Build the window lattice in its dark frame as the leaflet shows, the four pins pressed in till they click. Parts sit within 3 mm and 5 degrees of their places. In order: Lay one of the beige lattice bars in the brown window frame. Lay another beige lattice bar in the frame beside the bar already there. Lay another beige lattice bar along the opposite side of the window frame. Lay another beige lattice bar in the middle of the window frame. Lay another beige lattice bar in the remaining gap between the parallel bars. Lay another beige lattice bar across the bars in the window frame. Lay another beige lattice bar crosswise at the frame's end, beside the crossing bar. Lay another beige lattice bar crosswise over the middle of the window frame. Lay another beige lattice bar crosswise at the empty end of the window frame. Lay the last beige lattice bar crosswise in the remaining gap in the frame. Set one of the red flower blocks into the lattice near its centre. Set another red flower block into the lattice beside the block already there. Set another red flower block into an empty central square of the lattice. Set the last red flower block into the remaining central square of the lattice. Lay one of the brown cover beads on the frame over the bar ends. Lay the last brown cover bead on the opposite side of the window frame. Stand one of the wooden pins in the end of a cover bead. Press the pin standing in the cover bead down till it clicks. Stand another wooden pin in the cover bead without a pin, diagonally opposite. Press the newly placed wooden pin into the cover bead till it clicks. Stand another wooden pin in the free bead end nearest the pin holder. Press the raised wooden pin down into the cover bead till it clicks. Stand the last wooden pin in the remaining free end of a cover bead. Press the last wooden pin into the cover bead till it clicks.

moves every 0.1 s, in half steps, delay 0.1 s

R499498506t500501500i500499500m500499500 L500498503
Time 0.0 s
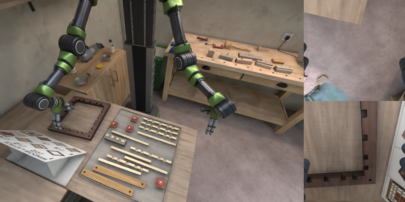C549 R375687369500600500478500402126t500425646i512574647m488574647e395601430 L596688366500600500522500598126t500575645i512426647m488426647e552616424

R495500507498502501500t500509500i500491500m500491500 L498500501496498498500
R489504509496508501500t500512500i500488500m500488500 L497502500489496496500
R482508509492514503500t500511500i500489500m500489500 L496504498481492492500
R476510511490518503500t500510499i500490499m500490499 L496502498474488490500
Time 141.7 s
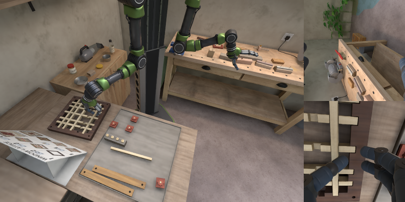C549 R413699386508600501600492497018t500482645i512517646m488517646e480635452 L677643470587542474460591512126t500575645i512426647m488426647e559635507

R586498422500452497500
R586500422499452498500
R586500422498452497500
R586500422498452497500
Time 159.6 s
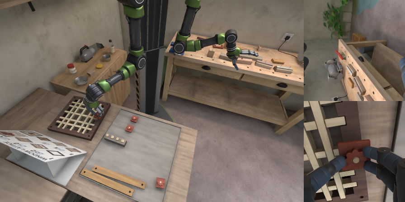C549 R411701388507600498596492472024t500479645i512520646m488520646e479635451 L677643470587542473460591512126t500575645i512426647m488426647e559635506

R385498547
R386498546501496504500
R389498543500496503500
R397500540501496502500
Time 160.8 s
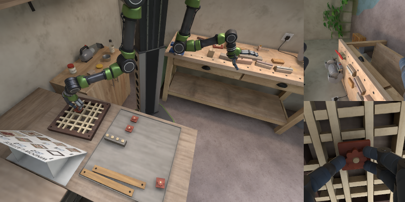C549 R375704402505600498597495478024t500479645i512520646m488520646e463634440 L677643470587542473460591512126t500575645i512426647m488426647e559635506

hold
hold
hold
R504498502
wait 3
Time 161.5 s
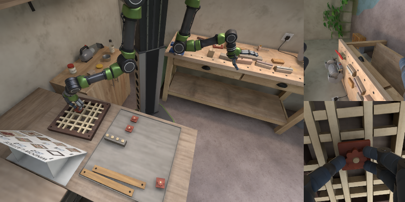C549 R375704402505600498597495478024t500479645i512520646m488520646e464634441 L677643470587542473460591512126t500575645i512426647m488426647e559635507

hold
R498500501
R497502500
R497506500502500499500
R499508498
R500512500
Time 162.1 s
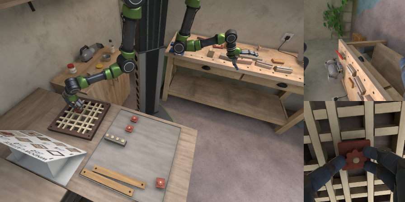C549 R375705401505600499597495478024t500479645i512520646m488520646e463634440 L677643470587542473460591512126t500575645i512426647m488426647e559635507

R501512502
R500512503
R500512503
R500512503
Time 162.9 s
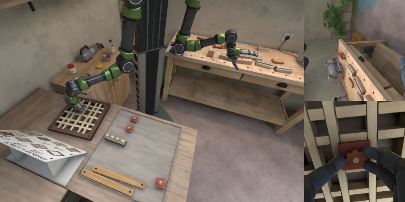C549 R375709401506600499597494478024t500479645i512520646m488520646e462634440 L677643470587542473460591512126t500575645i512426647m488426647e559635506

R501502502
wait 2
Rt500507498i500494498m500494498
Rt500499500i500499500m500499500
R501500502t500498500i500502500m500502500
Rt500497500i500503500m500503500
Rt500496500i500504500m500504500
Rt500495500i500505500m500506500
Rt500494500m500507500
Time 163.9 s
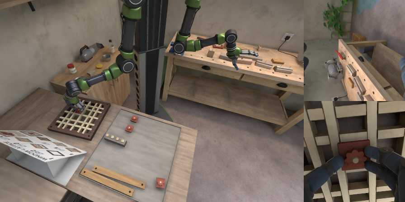C549 R375709401506600499597494478030t500475645i512523646m488522646e462634440 L677643470587542473460591512126t500575645i512426647m488426647e559635507

Rt500497501i500504501m500507501
hold
Rm500501500
Rm500499500
R498494501
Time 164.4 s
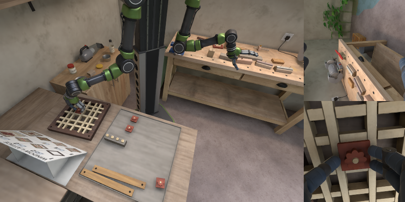C549 R375709401506600499597494478040t500471646i512527647m488529647e462634440 L677643470587542473460591512126t500575645i512426647m488426647e559635506

R498486501
R501474502
R512462499
R529454492
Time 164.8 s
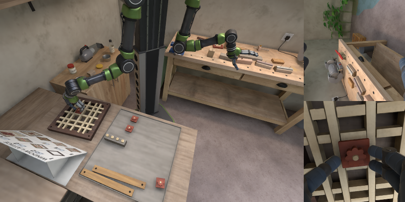C549 R375707401506600499597494477039t500472646i512527647m488528647e462634440 L677643470587542473460591512126t500575645i512426647m488426647e559635506

R558460483500502500500
R589476471499504498500
R613490462499504498500
R622498458499504498500
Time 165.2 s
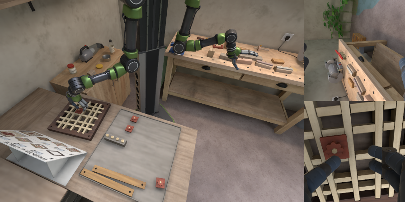C549 R385701398505600499597494476039t500472646i512527647m488528647e469635442 L677643470587542474460591512126t500575645i512426647m488426647e559635507

R625498458499504498500
R625500458499504498500
R623500459499504498500
R622500458500504497500
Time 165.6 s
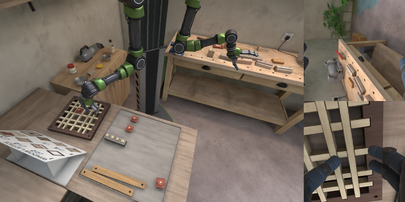C549 R407700390505600498596495474039t500472646i512527647m488528647e478636449 L677643470587542474460591512126t500575645i512426647m488426647e559635507

R624500457499504496500
R624500457499504496500
R624500457498504497500
R624500457499504498500
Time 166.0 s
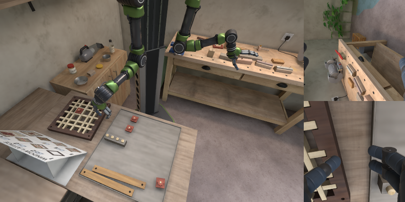C549 R429700383506600498596494472039t500472646i512527647m488528647e480635455 L677643470587542474460591512126t500575645i512426647m488426647e559635507

R625500458500504497500
R625500455499504496500
R621502456499504496500
R615506458499504496500
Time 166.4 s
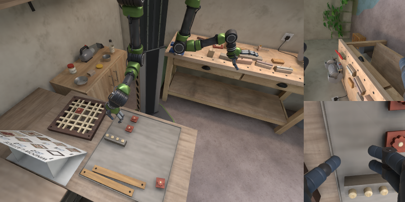C549 R451700375506600498595494469039t500472646i512527647m488528647e478635456 L677643470587542474460591512126t500575645i512426647m488426647e559635507

R600514465499504496500
R577526472
R552532482
R528530491
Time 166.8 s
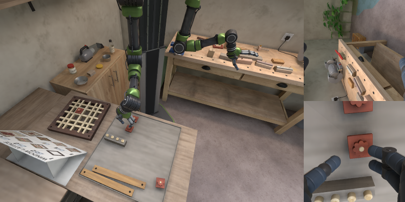C549 R467704369507600497594493467039t500472646i512527647m488528647e476636451 L677643470587542474460591512126t500575645i512426647m488426647e559635507

R512520496
R503510500
hold
hold
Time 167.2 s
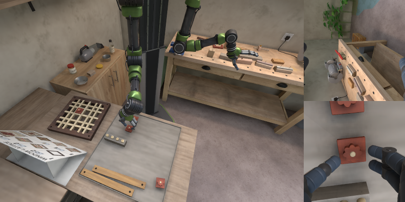C549 R470707368507600497594492467039t500472646i512527647m488528647e476636449 L677643470587542473460591512126t500575645i512426647m488426647e559635507

hold
R497504502
R497510502
R498518504
R500520503
R498518501
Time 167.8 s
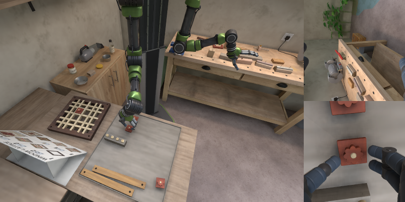C549 R469709369508600497594492467039t500472646i512527647m488528647e476636449 L677643470587542473460591512126t500575645i512426647m488426647e559635507

R498514501
R498510501
R498506501
hold
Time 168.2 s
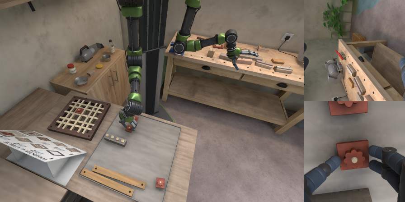C549 R469712369508600497594492467039t500472646i512527647m488528647e476636448 L677643470587542473460591512126t500575645i512426647m488426647e559635506

hold
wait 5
Rt500506500i500494500m500495500
hold
Ri500494500m500495500
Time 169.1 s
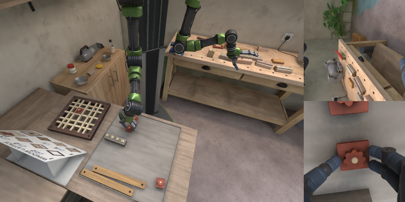C549 R469712369508600497594492467035t500474646i512525647m488526647e476636448 L677643470587542473460591512126t500575645i512426647m488426647e559635507

Rt500506500i500494500m500495500
Rt500501500i500499500m500495500
Rm500495500
Rt500505498i500494498m500496499
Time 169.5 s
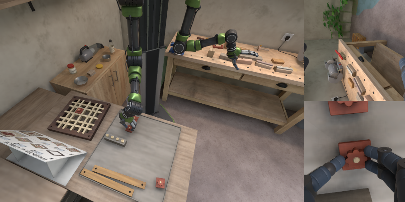C549 R469712369508600497594492467027t500478646i512522647m488522647e476636448 L677643470587542473460591512126t500575645i512426647m488426647e559635507

Rt500512496i500490497m500493497
Rt500516494i500487496m500489496
hold
Ri500487496
Rm500489496
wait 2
R498488501
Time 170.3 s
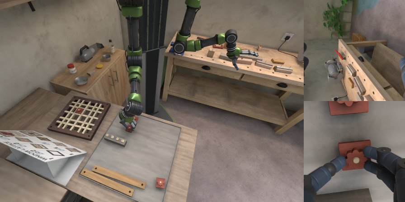C549 R469712369508600497594492467024t500480645i512520647m488520646e476636448 L677643470587542473460591512126t500575645i512426647m488426647e559635507

R497472502
R487450505
R472438509
R438442515501498502500
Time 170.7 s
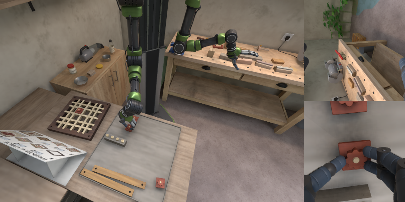C549 R469708369508600497594492467024t500480645i512520647m488520646e476636449 L677643470587542473460591512126t500575645i512426647m488426647e559635507

R406458523
R381476527500496503500
R371490527500496503500
R368496529500496503500
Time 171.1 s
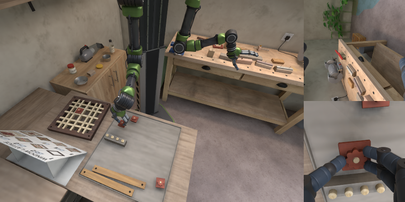C549 R455700371507600498595492469023t500480645i512520647m488520646e477635453 L677643470587542473460591512126t500575645i512426647m488426647e559635507

R368498529500496503500
R368500529500496503500
R368500529500496503500
R368500529501496504500
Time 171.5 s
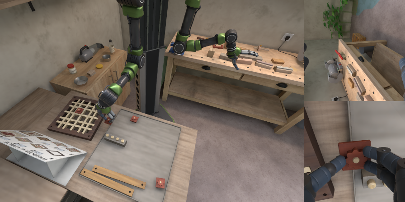C549 R432699376507600498595492471023t500480645i512520647m488520646e478635452 L677643470587542473460591512126t500575645i512426647m488426647e559635507

R368498529501494504500
R368500529
R367500528500496503500
R367500528501496502500
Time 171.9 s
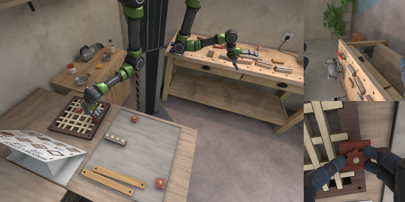C549 R410699381506600498596493474023t500480645i512520647m488520646e475636446 L677643470587542473460591512126t500575645i512426647m488426647e559635506

R370498528501496502500
R374498527500496503500
R383502526501496504500
R405510521500496503500
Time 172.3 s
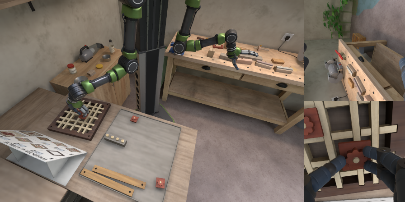C549 R387700385506600498597493476023t500480645i512520647m488520646e465634438 L677643470587542473460591512126t500575645i512426647m488426647e559635506

R427518517
R456522512
R478520507
R492512503
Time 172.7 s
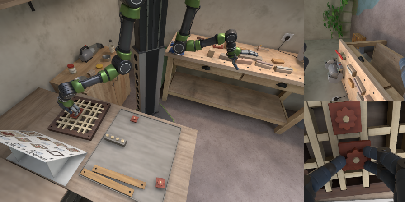C549 R373702388506600499597494478023t500480645i512520647m488520646e457632434 L677643470587542473460591512126t500575645i512426647m488426647e559635506

hold
hold
hold
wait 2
R503498500
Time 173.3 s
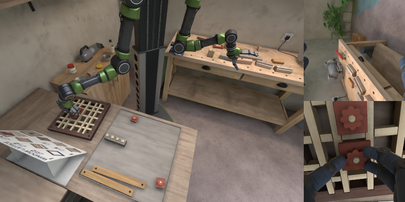C549 R372704388505600498597495478023t500480645i512520647m488520646e456632434 L677643470587542473460591512126t500575645i512426647m488426647e559635506

hold
hold
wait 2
R500500503503498500500
R498504501504498499500
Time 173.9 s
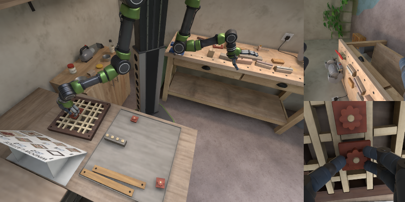C549 R372704388505600499597495478023t500480645i512520647m488520646e456632434 L677643470587542473460591512126t500575645i512426647m488426647e559635507

R498506501
R500510500
R500510500
R501512502
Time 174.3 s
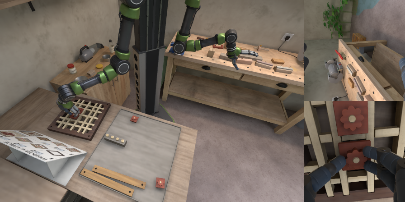C549 R372706388506600501597495478023t500480645i512520647m488520646e455632433 L677643470587542473460591512126t500575645i512426647m488426647e559635507

R501512502
R501512502
R500512503
R500512503
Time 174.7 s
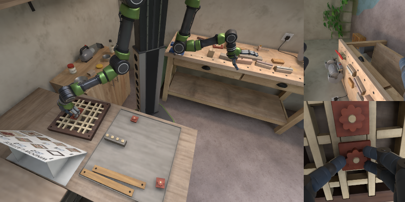C549 R372708388506600501597495478023t500480645i512520647m488520646e454632432 L677643470587542473460591512126t500575645i512426647m488426647e559635506

Ri500487495m500490497
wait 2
Rt500511496i500490497m500493498
Rt500504499i500497499m500497499
R501500502t500499500i500501500m500501500
Rt500498500i500502500m500502500
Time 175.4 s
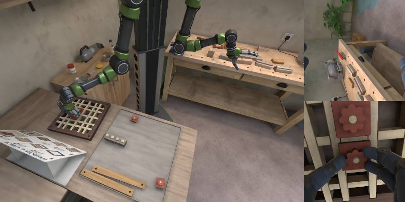C549 R372709388505600500597495478024t500480645i512521646m488520646e454632432 L677643470587542473460591512126t500575645i512426647m488426647e559635507

Rt500496500i500503500m500503500
Rt500496500i500504500m500504500
Rt500494500i500507500m500506500
Ri500507500m500507500
Ri500506500m500507500
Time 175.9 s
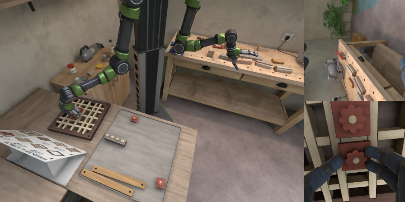C549 R372709388506600501597495478033t500475645i512524646m488524646e454632432 L677643470587542473460591512126t500575645i512426647m488426647e559635507

Ri500502500m500503500
Ri500499500m500499500
R501494502
R501490502
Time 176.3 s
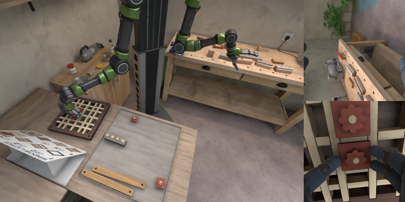C549 R372709388506600501597495478040t500472645i512529646m488529646e454632432 L677643470587542473460591512126t500575645i512426647m488426647e559635507

R501478502
R504468502
R521458501
R547456501
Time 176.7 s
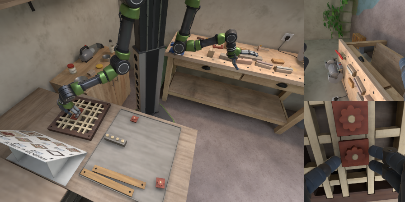C549 R372705388505600501597495478039t500472645i512528646m488528646e455632433 L677643470587542473460591512126t500575645i512426647m488426647e559635506

R582468502499502498500
R614482502499504498500
R631494502499506498500
R636498502499506498500
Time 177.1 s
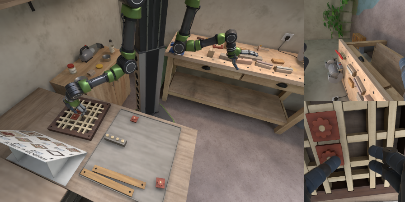C549 R387700388506600500597494477039t500472645i512528646m488528646e464634438 L677643470587542474460591512126t500575645i512426647m488426647e559635507

R636500502499506498500
R636500502
R636500502499504498500
R635500501499504498500
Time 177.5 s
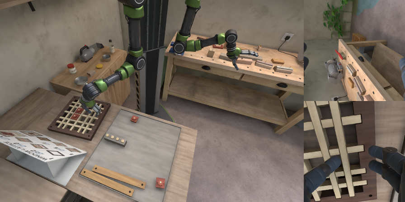C549 R411700388505600499596495474039t500472645i512528646m488528646e477636449 L677643470587542474460591512126t500575645i512426647m488426647e559635507

R637502500498506497500
R637502500
R638502501499504496500
R636500502499504496500
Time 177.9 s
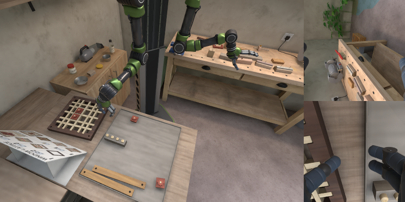C549 R435700388506600498596494471039t500472645i512528646m488528646e483634461 L677643470587542474460591512126t500575645i512426647m488426647e559635507

R635500501499506496500
R635502501
R630504500499504498500
R621508499499504498500
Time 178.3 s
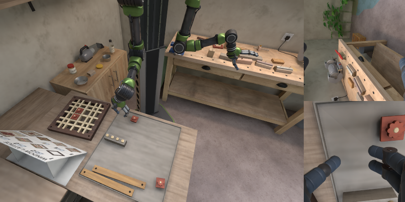C549 R458700389506600498595494469039t500472645i512528646m488528646e479633469 L677643470587542474460591512126t500575645i512426647m488426647e559635507

R598520499499504496500
R573530499
R543532500
R522526498500502497500
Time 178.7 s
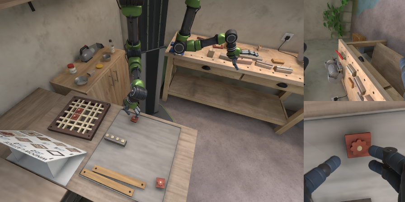C549 R475704389506600497594493467039t500472645i512528646m488528646e473633469 L677643470587542473460591512126t500575645i512426647m488426647e559635507

R507516499
R503508500
hold
hold
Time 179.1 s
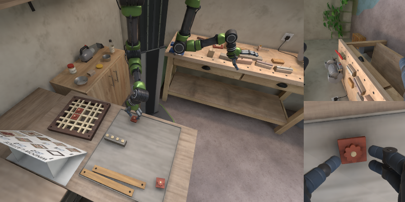C549 R476707388507600497594492466039t500472645i512528646m488528646e472633467 L677643470587542473460591512126t500575645i512426647m488426647e559635506

hold
R498504501
R498510501500498500500
R498518501
R498522501
R498520501
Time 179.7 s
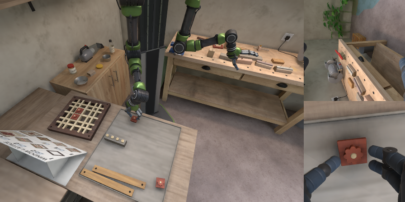C549 R476708388507600497594492467039t500472645i512528646m488528646e472634467 L677643470587542473460591512126t500575645i512426647m488426647e559635506

R498516501
R500510500
R500508500
hold
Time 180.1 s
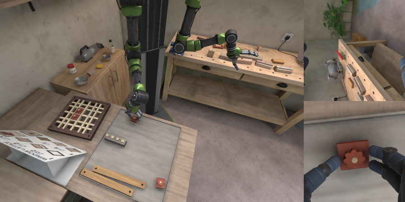C549 R476712388507600497594492467039t500472645i512528646m488528646e472634466 L677643470587542473460591512126t500575645i512426647m488426647e559635506

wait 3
Rt500500501
hold
R498500501
hold
hold
Ri500495500m500496500
hold
